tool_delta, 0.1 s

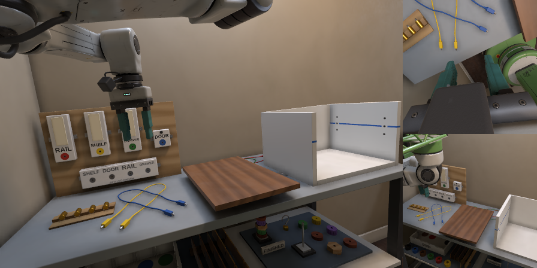R -177 59 515, 0 100 7, 100 0 -2, 49. Base. Camera 305, -1 14 99, 100 10 0

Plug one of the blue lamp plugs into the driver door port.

R510509520497505530477 B500500500
